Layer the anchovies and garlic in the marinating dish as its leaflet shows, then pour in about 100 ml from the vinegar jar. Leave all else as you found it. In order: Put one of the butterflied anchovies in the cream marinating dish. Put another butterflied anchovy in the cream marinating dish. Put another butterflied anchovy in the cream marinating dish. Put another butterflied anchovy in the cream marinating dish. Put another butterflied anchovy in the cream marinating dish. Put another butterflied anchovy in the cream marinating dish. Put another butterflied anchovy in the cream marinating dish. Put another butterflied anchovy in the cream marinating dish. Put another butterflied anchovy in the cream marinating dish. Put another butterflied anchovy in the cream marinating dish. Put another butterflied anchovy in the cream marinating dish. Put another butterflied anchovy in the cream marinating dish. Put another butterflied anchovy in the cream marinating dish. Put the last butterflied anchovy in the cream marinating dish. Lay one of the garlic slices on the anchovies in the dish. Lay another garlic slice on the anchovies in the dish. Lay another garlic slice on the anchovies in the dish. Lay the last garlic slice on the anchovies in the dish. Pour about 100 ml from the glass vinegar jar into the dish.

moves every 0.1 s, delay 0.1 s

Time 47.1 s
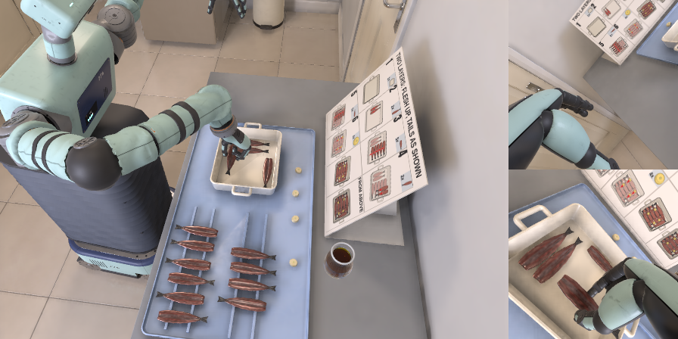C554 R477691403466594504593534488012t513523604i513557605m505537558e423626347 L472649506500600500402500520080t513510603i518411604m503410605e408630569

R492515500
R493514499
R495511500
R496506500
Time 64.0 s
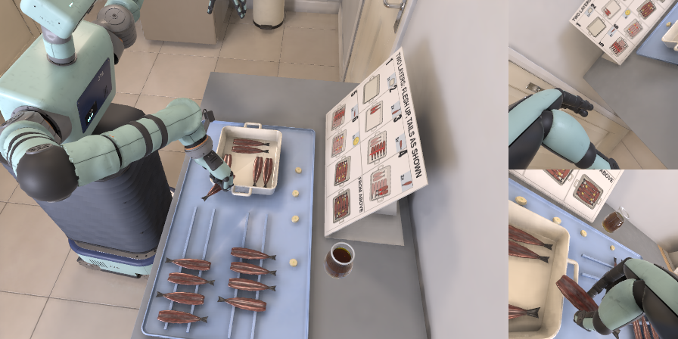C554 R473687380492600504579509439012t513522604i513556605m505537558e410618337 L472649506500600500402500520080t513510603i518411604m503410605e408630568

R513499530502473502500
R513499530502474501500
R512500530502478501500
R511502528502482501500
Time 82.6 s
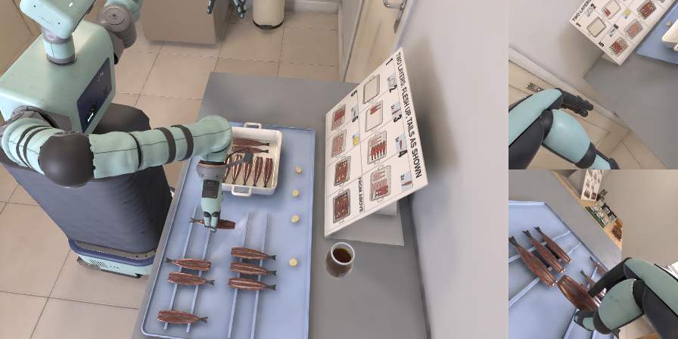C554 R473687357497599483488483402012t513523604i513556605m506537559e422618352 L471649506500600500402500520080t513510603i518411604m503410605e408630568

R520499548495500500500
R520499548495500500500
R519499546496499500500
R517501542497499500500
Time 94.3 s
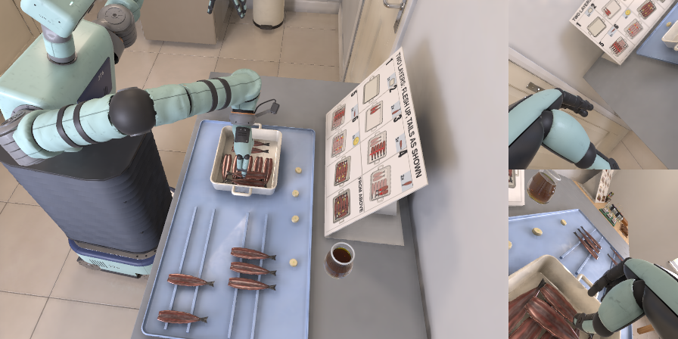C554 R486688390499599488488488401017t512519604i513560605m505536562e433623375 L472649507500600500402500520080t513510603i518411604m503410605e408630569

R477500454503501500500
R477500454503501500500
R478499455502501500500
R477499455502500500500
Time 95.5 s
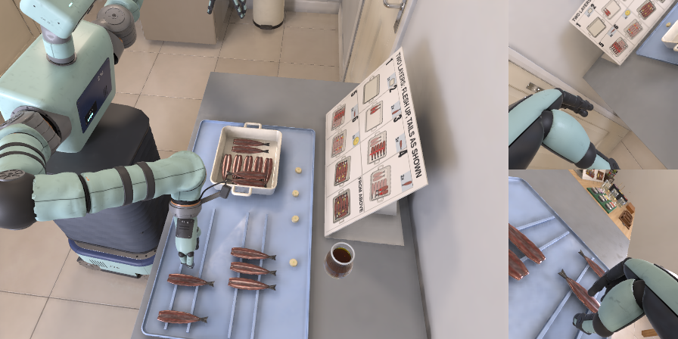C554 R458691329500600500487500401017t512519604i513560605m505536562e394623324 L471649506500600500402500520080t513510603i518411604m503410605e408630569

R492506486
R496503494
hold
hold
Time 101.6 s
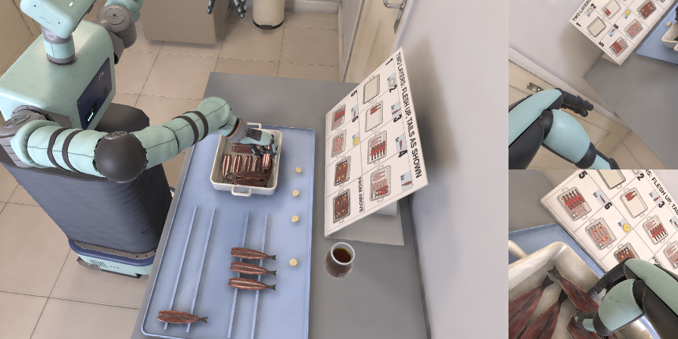C554 R501698410521598497597478488012t512522604i513556606m505536559e431631356 L472649506500600500402500520080t513510603i518411604m503410605e408630569

Ri500501500
Rt500498500i500502500
Rt500497500i500503500
hold
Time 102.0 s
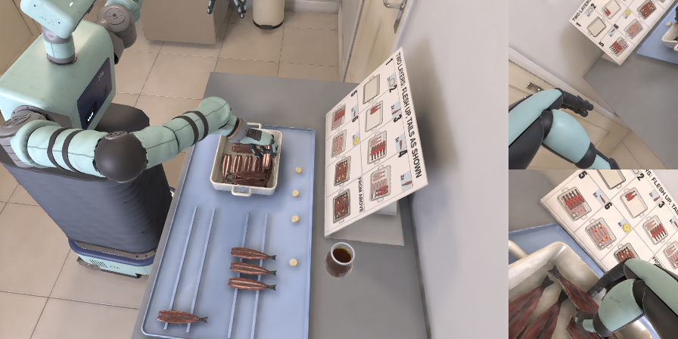C554 R501698410521598497597478488014t512521604i513559606m505536559e431631356 L472649506500600500402500520080t513510603i518411604m503410605e408630569

hold
Rt500498500
R498495499t500498500
R497488500
R493480496500502500500t500500501i500501500m500500501
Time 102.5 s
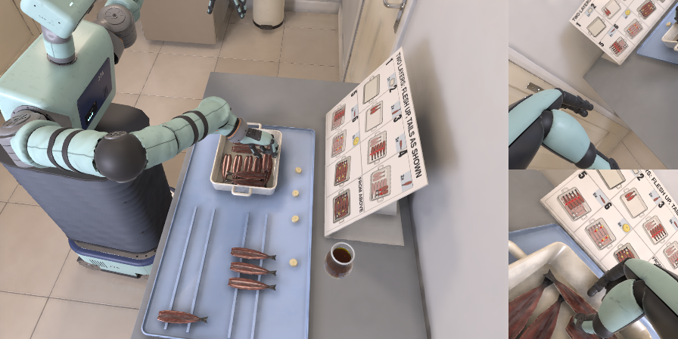C554 R501697410521598497597478488017t512519604i513560606m505536559e430630356 L472649506500600500402500520080t513510603i518411604m503410605e408630569

R487473488500505500500m500500502
R484477477501510501500
R482488466501515502500m500500502
R481497460501517503500i500499500m500500502
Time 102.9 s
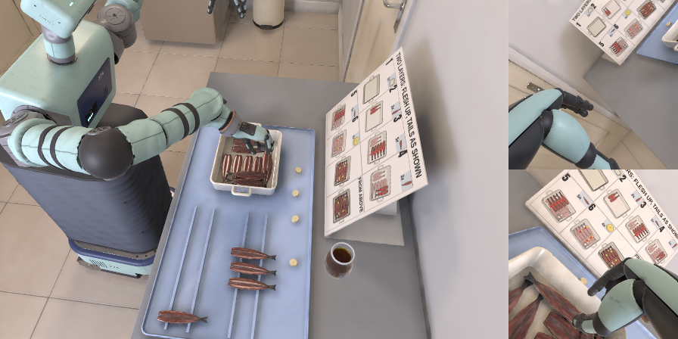C554 R496688403520598496595479477017t512519605i513561606m505536560e424623350 L471649506500600500402500520080t513510603i518411604m503410605e408630569

R481500459501518503500
R481499458501519503500
R481499458501519503500
R481499458501518502500
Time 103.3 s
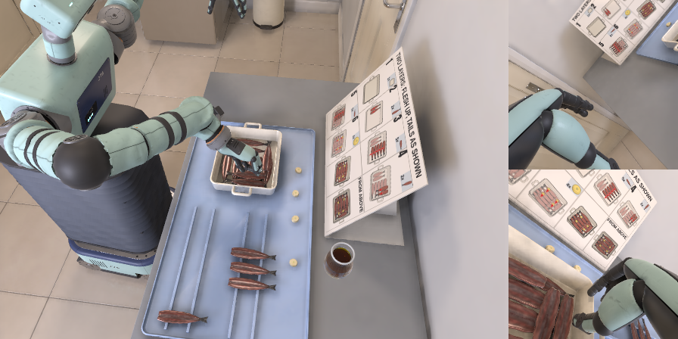C554 R489688387516599493588483455017t512519605i513560606m505536562e419621345 L472649506500600500402500520080t513510603i518411604m503410605e408630569

R481499458501518502500
R481500458501519503500
R481500458501519503500
R481500458501519503500
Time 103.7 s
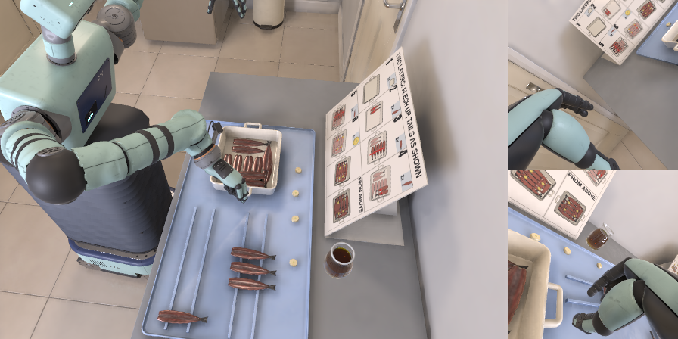C554 R481688369510599492573487432017t512519605i513560606m505536562e411620337 L472649506500600500402500520080t513510603i518411604m503410605e408630569

R481499458501519502500
R481499458502518501500
R481499458502518501500
R480500458502519501500
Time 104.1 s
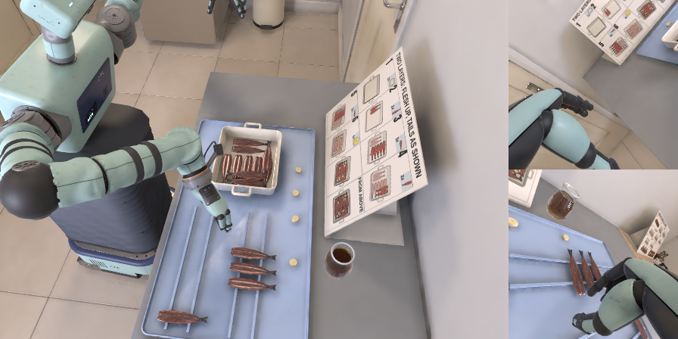C554 R473689351506600493552491415017t512519605i513560606m505536562e403621330 L472649506500600500402500520080t513510603i518411604m503410605e408630569

R481499459502519501500
R481499459502518501500
R481499459502518501500
R481500458502518501500
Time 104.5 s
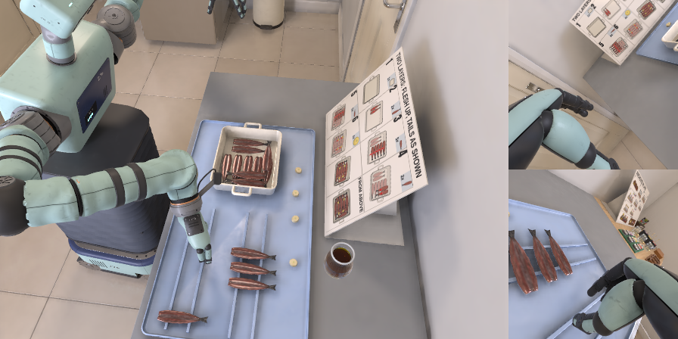C554 R464689330502600496522496403017t512519605i513560606m505536562e392623323 L472649506500600500402500520080t513510603i518411604m503410605e408630569

R481500459502518501500
R481502460502516501500
R482506461501513501500
R485508468500509500500
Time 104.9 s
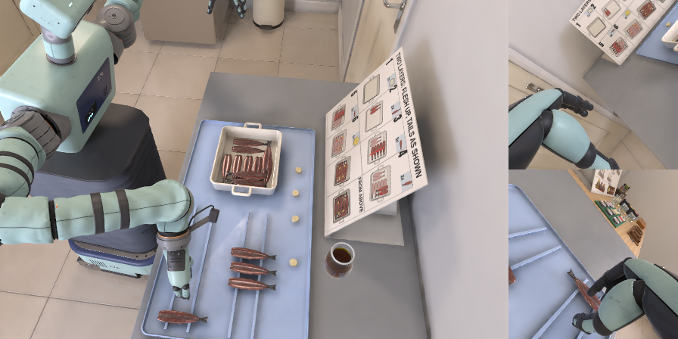C554 R457690314501600500499500400017t512519605i513560606m505536562e387625320 L472649506500600500402500520080t513510603i518411604m503410605e408630568

R489508479500504500500
R494505488
hold
hold
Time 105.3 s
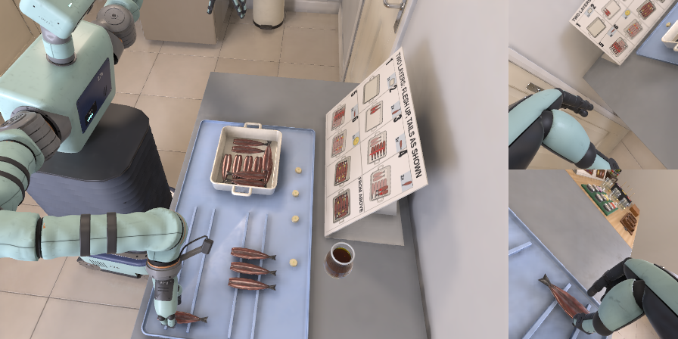C554 R453694303500600501491501400017t512519605i513560606m505536562e383628318 L471649506500600500402500520080t513510603i518411604m503410605e408630568

R499498501
hold
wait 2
R499498501
hold
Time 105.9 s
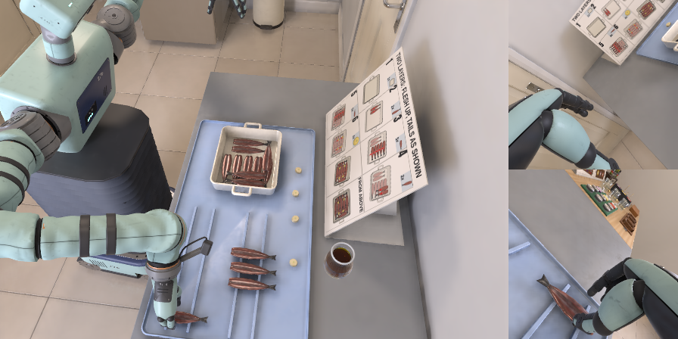C554 R453694303500600500491500400017t512519605i513560606m505536562e383628318 L472649506500600500402500520080t513510603i518411604m503410605e408630568

hold
hold
R499502501500501500500
R499506501
R500511500
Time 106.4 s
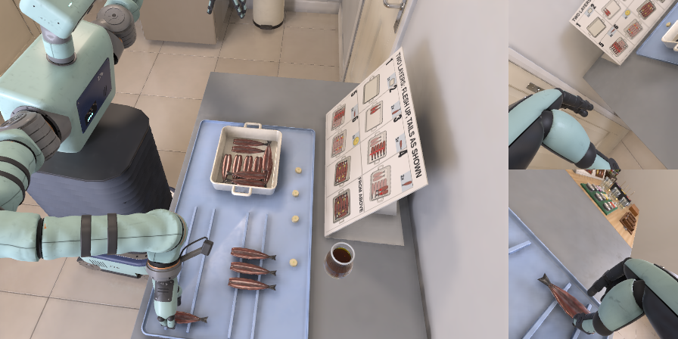C554 R453695303500600500490500400017t512519605i513560606m505536562e383628318 L471649506500600500402500520080t513510603i518411604m503410605e408630568

R500514500
R499512500500501500500
R498507500
R499502501
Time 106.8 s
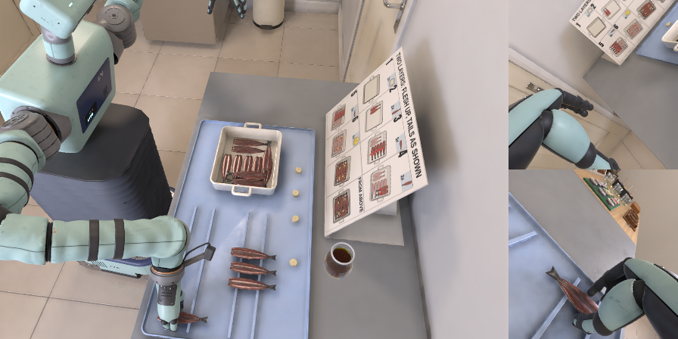C554 R453701303500600500490500401017t512519605i513560606m505536562e385630318 L472649506500600500402500520080t513510603i518411604m503410605e408630568

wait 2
R499499500
Rt501504500i500495500
Rt501504499i500495499
Rt500505499i500494499m500500498
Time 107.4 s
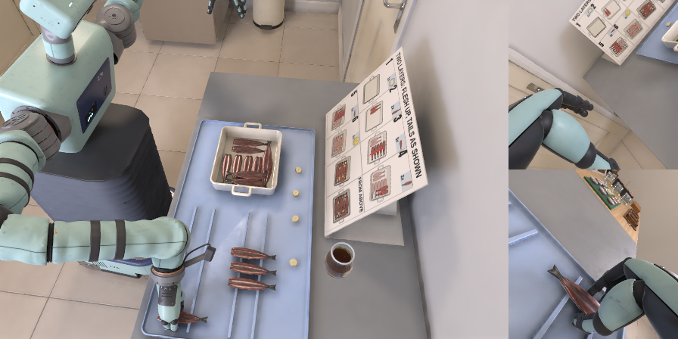C554 R453701303500600500490500401016t512520605i513559606m505536562e385630318 L472649506500600500402500520080t513510603i518411604m503410605e408630568

Rt500501499i500497499m500500501
R499497500t500503499i500495499m500500499
R499490500i500496499m500500499
R499482501m500500498
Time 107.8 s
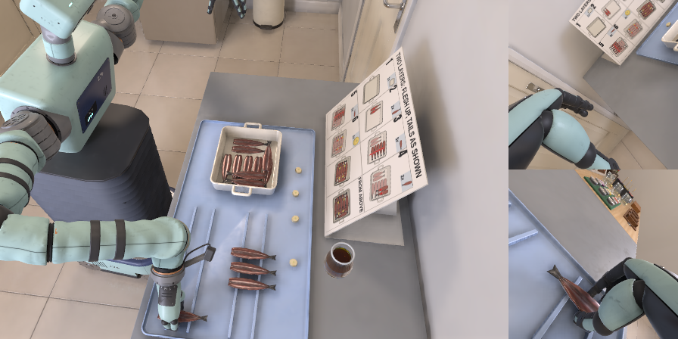C554 R453701303500600500490500401012t513521604i513556605m505536562e385630318 L472649506500600500402500520080t513510603i518411604m503410605e408630568

R500471506500497500500m500500498
R502464514500494500500
R506473530502488500500
R510487545503481501500
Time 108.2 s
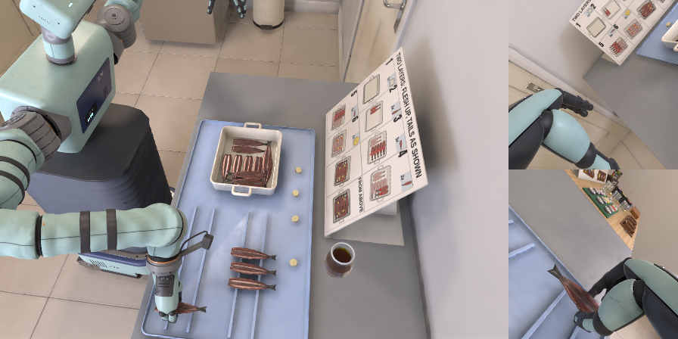C554 R454689308500600501497501400012t513522604i513555605m505536559e382626318 L471649506500600500402500520080t513510603i518411604m503410605e408630568

R512495551503478501500
R512498552503478501500
R512499553504478501500e517492509
R512499553504477501500
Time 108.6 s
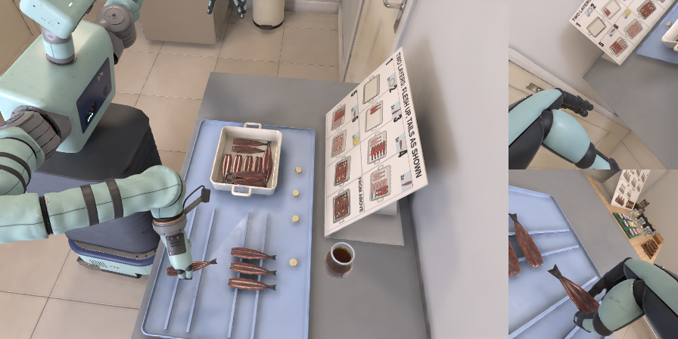C554 R459687330498600504529505404012t513522604i513555605m505536559e387623321 L472649506500600500402500520080t513510603i518411604m503410605e408630568

R512499553504477501500
R511499553504478501500
R512499553504478502500
R513499553503477502500
